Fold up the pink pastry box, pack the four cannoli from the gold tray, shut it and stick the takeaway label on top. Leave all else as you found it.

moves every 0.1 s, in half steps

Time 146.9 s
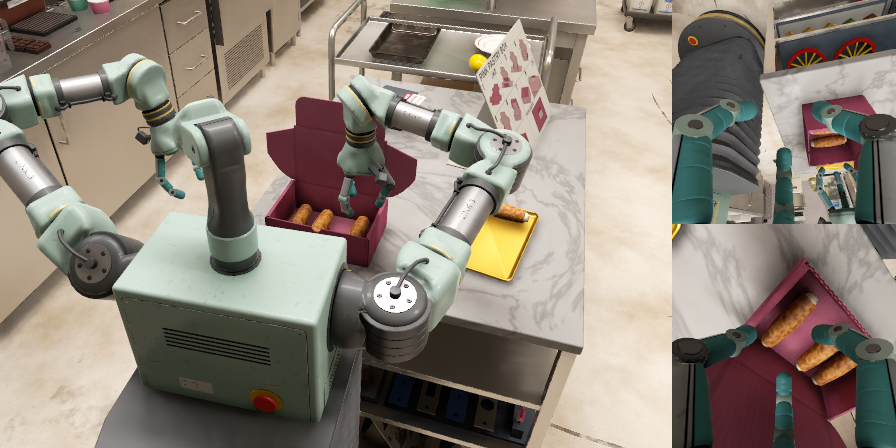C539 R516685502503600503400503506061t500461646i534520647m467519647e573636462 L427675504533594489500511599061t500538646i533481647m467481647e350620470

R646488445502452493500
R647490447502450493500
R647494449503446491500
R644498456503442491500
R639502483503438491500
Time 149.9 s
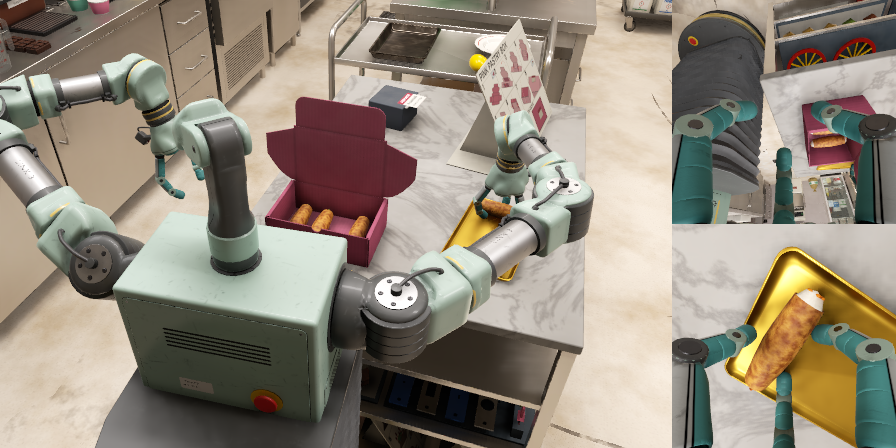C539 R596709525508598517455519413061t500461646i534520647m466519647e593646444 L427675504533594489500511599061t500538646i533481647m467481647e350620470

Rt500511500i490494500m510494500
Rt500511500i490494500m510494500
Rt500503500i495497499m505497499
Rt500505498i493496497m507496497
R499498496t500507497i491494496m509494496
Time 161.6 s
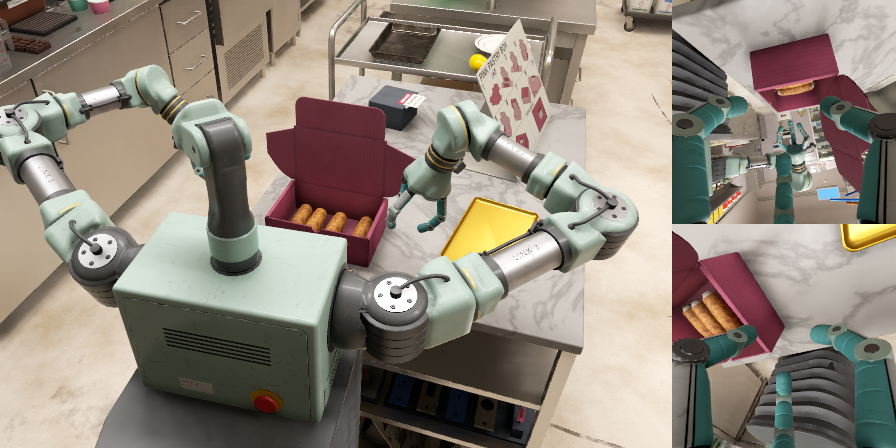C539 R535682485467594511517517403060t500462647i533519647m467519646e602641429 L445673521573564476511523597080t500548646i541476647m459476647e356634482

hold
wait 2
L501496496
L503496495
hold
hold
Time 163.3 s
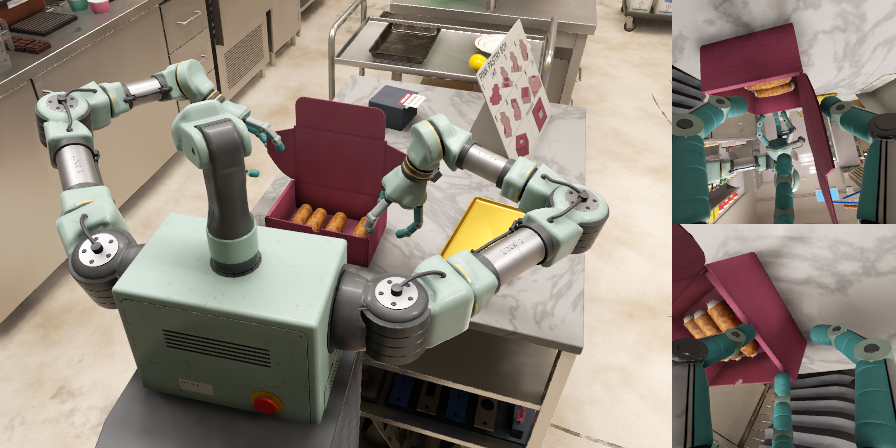C539 R525693494466593513516519403061t500460647i533519647m467517645e596647440 L462675532572564475512524596080t500548646i541476647m459476647e373633494

Rm500503502 L489502466
R497530499t500503499i496498499m502501501 L487502454
Rt500506499i492495498m507498500 L491502446502498499500
Rt500508499i490495497m509497500 L501502445504498499500
Ri492496498m510496500 L512502446508496498500t500498500
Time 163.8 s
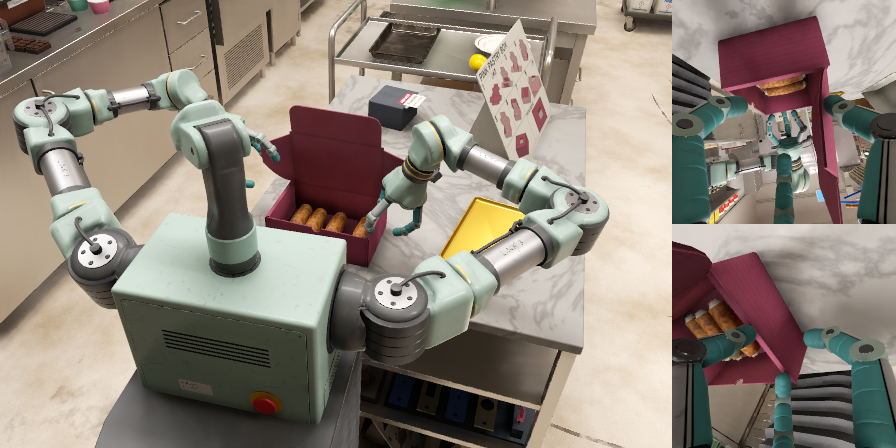C539 R525693494466593513516519403054t500461646i525515645m467518644e597648439 L460676522573564477511522597082t500551647i541476647m459476647e366633489

Ri496498499m509496500 L527502452511494496500t500496500
Ri501500500m508496500 L539502456515492495500
Rt500505500i504502501m506497501 L547502464519492494500t500496500
Rt500504500i505503501m504498501 L554502470520492491500t500496500
Rt500503500i505503501m503499502 L557504482522492491500e512484505
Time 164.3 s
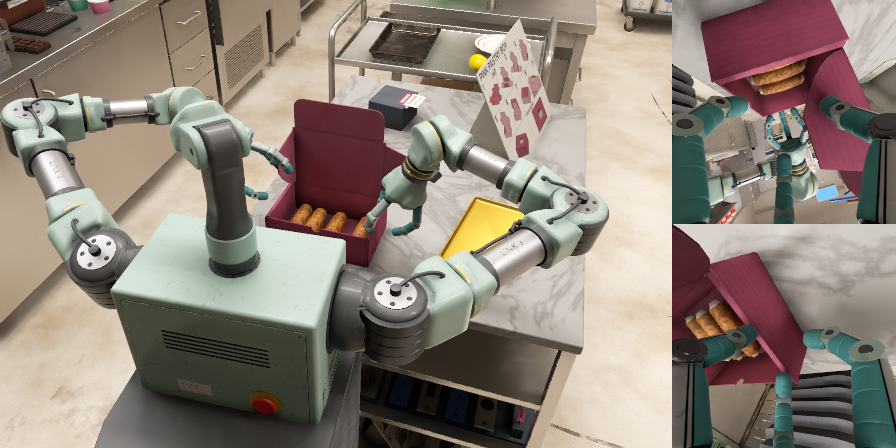C539 R525693494466593513516520403055t500462646i527515645m467518644e597648439 L469677514577563491505509599079t500547647i541476647m459476647e362632486

L558504490520490491500t500498500
Ri501501501m504498502 L557504501518492492500
Rt500505500i499499500m506497501 L554504510517492493500
Rt500506500i497498500m507497501 L549506522513496496500t500500501
L543504528510496497500t500501500
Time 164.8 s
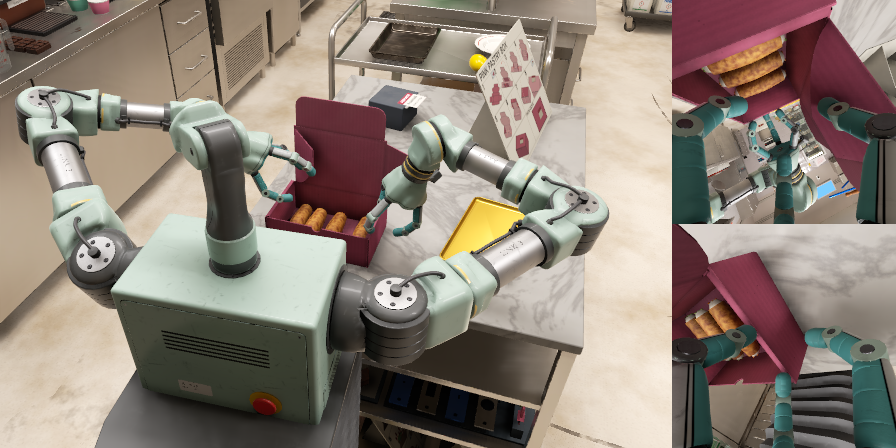C539 R525693494466593513516520403056t500461646i527516645m467518644e597648440 L480678516580559503499496600078t500545647i541476647m459476647e368628489

Rm506497501 L529504524t500502500
Rt500505500i501500500m505498501 Lt500503500
Rt500503500i502501501m504499502
Ri504502501m503499502 Lt500504500
Rt500502500m502500502
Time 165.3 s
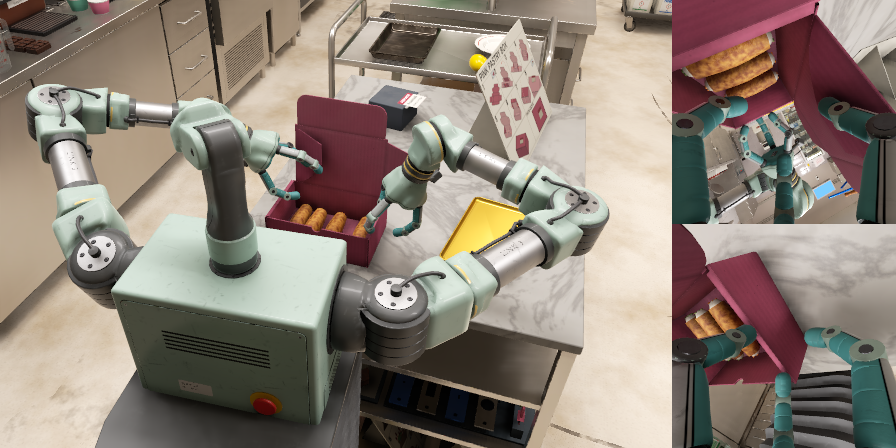C539 R525693494465593513516520403056t500461646i528516646m467518644e597648439 L483679518581559505498495600079t500546646i541476647m459476647e372628491

Ri503502500 Lt500504500
Ri501501500
Rt500504500i499500500m504499502 Lt500504500
Rt500505500i497498499m505498501
Rt500506500i496498499m506498501
Lt500503501
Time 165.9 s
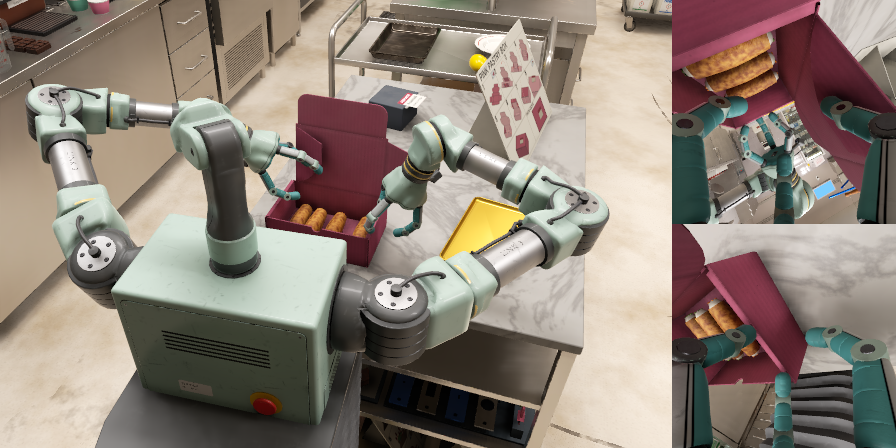C539 R525693494465593513516520403056t500461646i528516646m467518644e597648440 L483679518581559505498495600080t500548646i541476647m459476647e372628491

Rt500505500i499500500
Rt500504500i501500500m505498501
Ri502501501m504499502
Rt500503500i503501501m503499502
hold
Ri502501500 Lt500502500
Rt500502500 L499500498
Rt500503500 L488498487
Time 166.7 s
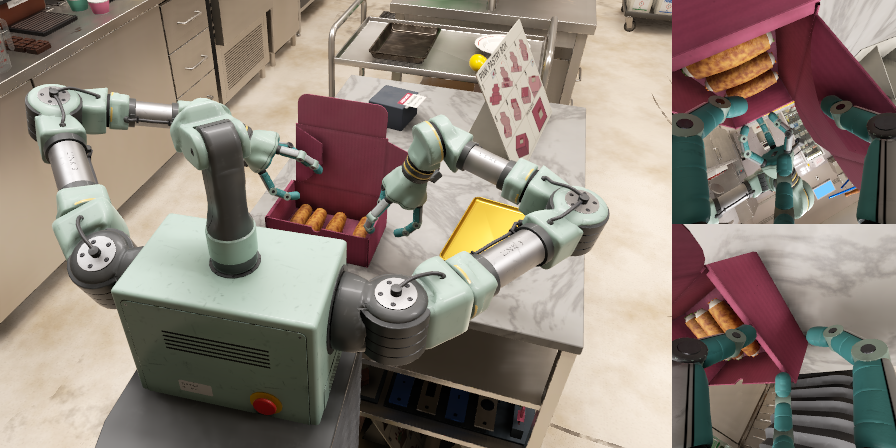C539 R525693494465593513516520403058t500461646i530517646m467518644e597648440 L483679518581559505498495600080t500549647i541476647m459476647e372628491

Rt500504500i499500500m504499502 L474496477498502501500
Rt500505500i497499499m505498501 L460494473492504502500
R499524498 L453492479487506504500t500497500i496502500m504502500
R501500497t500499500i504502500m500501502 L450492489483508507500t500489500i496503500
R508474493495502497500t500487501i516509502m489508503 L449492499482510508500i496503500m504502500
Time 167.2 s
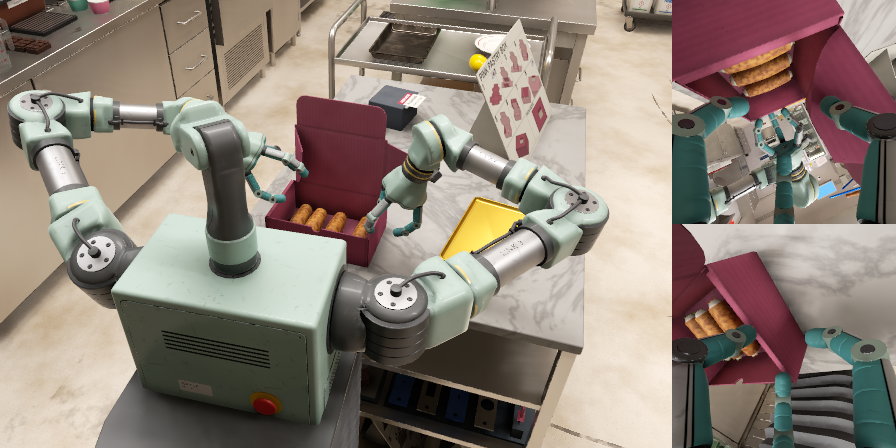C539 R525693494466593512517519403056t500461646i528516645m467518645e596648440 L475678514579561499501501600075t500546647i539477647m461477647e364630487

R527460481494510513500t500479500i523513501m481512502 L450492508482512508500t500495500i496503500m505502500
R550450467493522530500t500481500i520512500m481511500 L451490509483512507500t500497500i496502500m505503500
R564456457491530543500i512507499m488507499 L454492506500522513500i496502500
R565460460490532547500 L459496505517534520500t500494499i496502499m504503499
R559466468489530550500 L468504504529544526500t500499500i498501500m501501500
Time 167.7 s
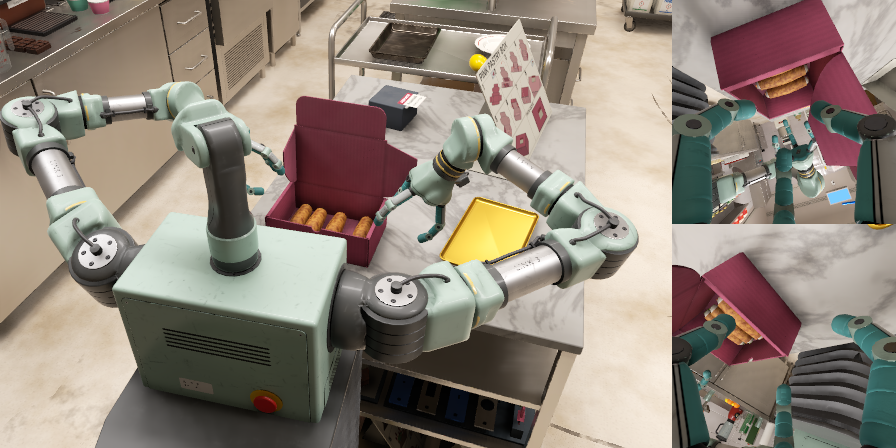C539 R534684488449585513498514401103t500440646i551530646m448530646e605650424 L464677516572567485515506599061t500537647i534481646m466481647e362631486

R553468475489530550500 L474512504533548530500
R544470480489530550500 L482518504534548529500t500502500
R534468483491530549500 L487520500534548527500
R525468488490530547500 L491524499534548527500
R518468498491528543500 L495530497534546527500e549464516
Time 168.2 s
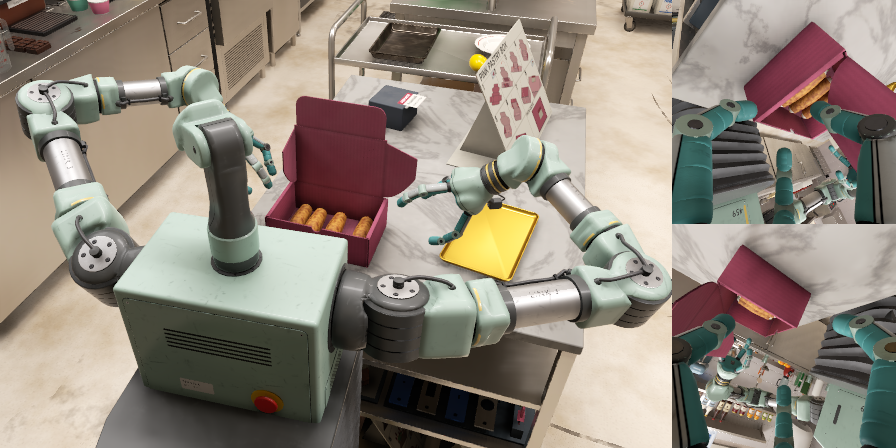C539 R543677484425562522472501404104t500440646i552530646m447530646e610656406 L459682516550585482550489586061t500538647i533481647m467481647e370625489

R517464534493520530500 L499534496534546527500e549468516
R519460574 L503538495531540524500e549474516
R520462603 L511538494520528517500
R520468615 L517538495
R516478617 L515536493
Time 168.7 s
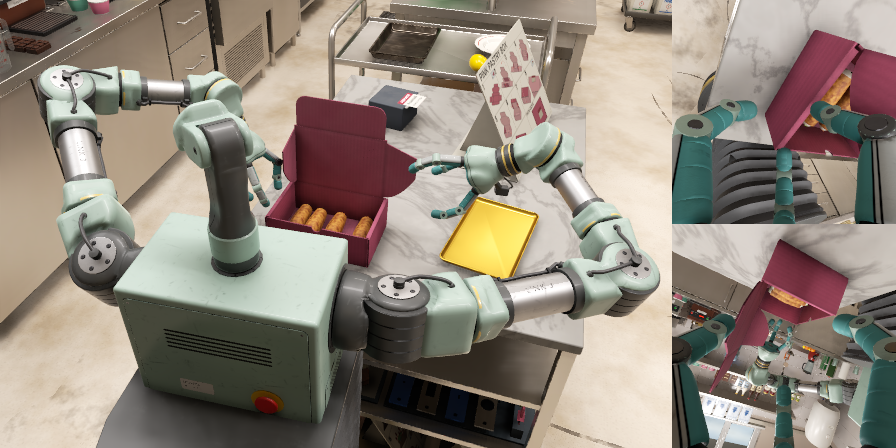C539 R548670497419552527464493407104t500440646i552530646m447530646e607657416 L460689516532594488572483567061t500538647i533481647m467481647e379620492

R514484617 L508532493
R505490616 L501530496
R494494613 L499536496m501500500
R458498591 L499538496m501500501
R426500564 Li499501500m501499501
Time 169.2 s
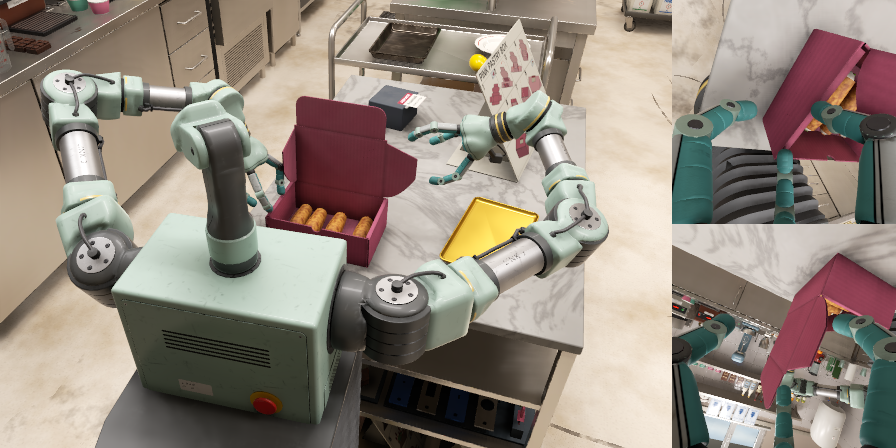C539 R548667525419552527465493407104t500440646i552530646m447530646e596654441 L461693516534593489572481567061t500538646i533481647m466482645e379623493

R433500532 Lt500496500i494503499m505502501
R463500514 Lt500493499i490506497m510504499
Lt500490499i488507497m513506499
Lt500491499i492504498m512505499
R500500500501500502500 Lt500492499i498501499m510505500
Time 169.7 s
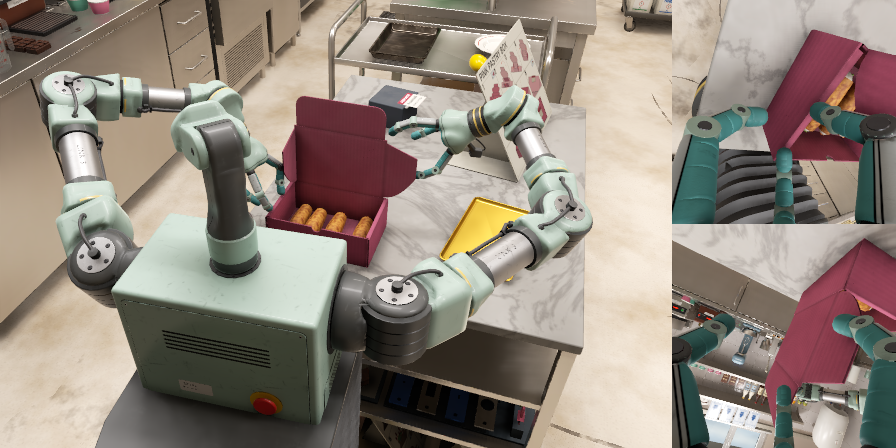C539 R540667529419552527464493407104t500440646i552530646m447530646e593654445 L462693516536593490572480566048t500536645i522487644m471483644e379623493

Lt500495500i503498501m504502501
Lt500497501i506497502m500500502
Lt500498501i506497502m499499502
Lt500499501i505497501m498498502
R499500503 Lt500500501i504498501m497498503
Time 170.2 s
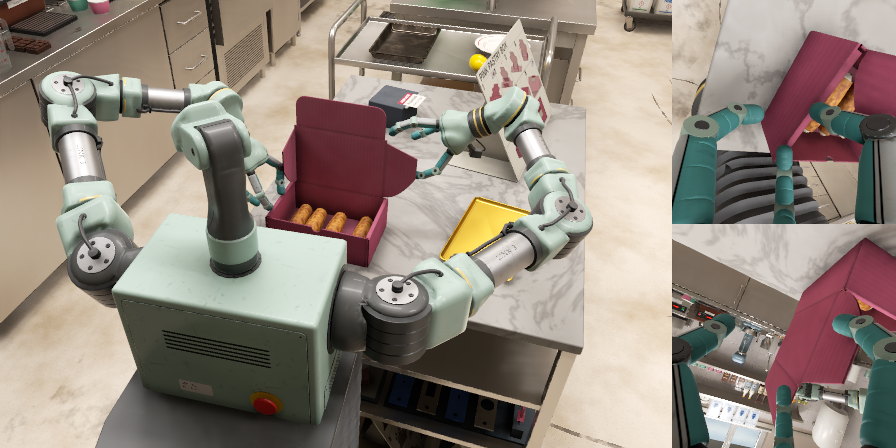C539 R540667529419552528464493407104t500440646i552530646m447530646e593654445 L462693516536593491572479566050t500536645i527484646m473485643e378623493

Li503498501m496497503
R497500503 Li503498501
Lt500500501
hold
Lm495496503
hold
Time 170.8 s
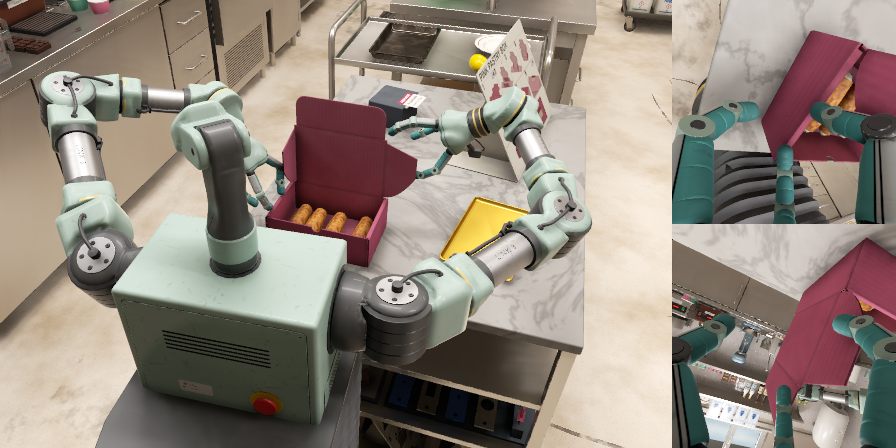C539 R539667529419552528464493407104t500440646i552530646m447530646e593655445 L462693516536593491572479566054t500537645i531482647m473485643e378623493

R494500494496502499500
R485502480486506502500
R481508468477510505500
R483514466469514508500
R486516471466516511500
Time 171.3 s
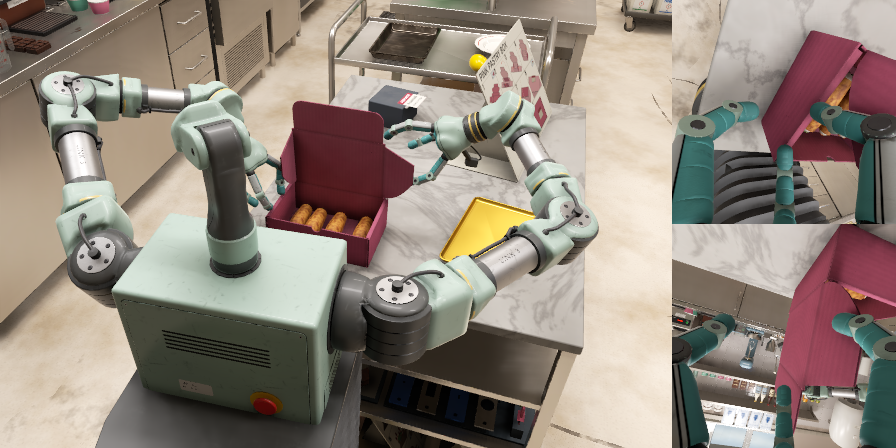C539 R537669524419553526459479411104t500440646i552529646m447530646e595655442 L462693516536593491572479566054t500537645i531482647m473485643e378623493

R486516477466518517500
R486512481468518525500i500503500
R483508487469520529500e510522484
R481504492472518532500i500505500e506526487
R476498497479516534500e504534486
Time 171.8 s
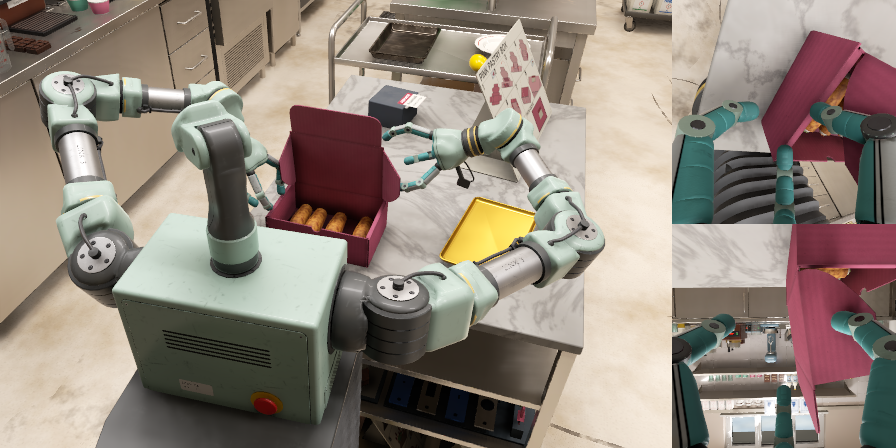C539 R533671521413543526454451426104t500440646i553527646m447530646e597660438 L462693516536593490572479566054t500537645i531482647m473485643e378623493

R469492502487514538500t500501500i498505501m501500500
R462482506494514540500i497506501
R463476510501514537500t500502501i495501501m504498501
R466470513511514528500t500506500i490496500m508495500
R475468514519512519500t500512500i483490499m516491500
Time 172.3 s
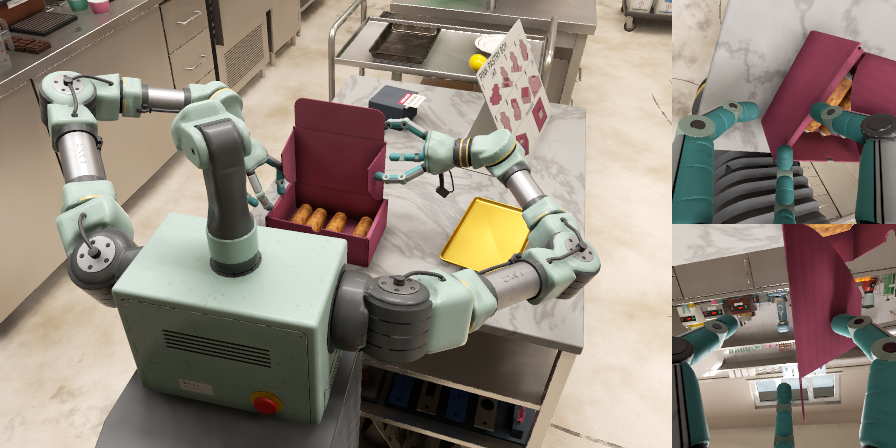C539 R526666522408520534461441430096t500444647i549528647m453528647e597669436 L462693516536593490572479566054t500537645i531482647m473485643e378623493

R478468516523512514500t500520498i473484496m525486496
R482470516529510512500t500519498i475486496m522487496
R487472517534506508500t500495500i505503500m492505500
R490472516539500504500t500489501m483510502
R490474516543496503500i516510501m478514502
